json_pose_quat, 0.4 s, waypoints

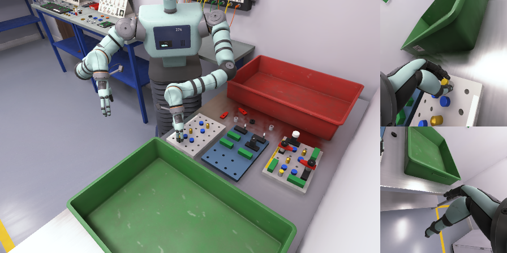R 509 -292 192, 0 1 -100, 100 0 0, 81, tips 13 -10 103, 18 89 104, 3 90 105. L 582 -8 44, 0 0 -100, -98 -20 0, 11, tips 13 -27 104, 21 -50 105, 5 -51 105. Base. Camera 1327 1 783, -74 4 -67, 8 100 -3
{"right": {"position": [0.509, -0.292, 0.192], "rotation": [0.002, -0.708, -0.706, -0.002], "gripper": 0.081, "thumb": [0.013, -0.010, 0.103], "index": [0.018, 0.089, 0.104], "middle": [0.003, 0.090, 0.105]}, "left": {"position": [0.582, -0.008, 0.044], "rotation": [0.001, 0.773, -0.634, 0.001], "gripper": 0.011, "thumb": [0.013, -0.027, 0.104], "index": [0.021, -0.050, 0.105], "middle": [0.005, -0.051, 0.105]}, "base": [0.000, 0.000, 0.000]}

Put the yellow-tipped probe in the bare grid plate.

{"right": {"position": [0.508, -0.292, 0.192]}, "left": {"position": [0.583, -0.008, 0.036], "gripper": 0.000, "thumb": [0.013, -0.035, 0.101], "index": [0.020, -0.047, 0.104], "middle": [0.005, -0.046, 0.103]}}
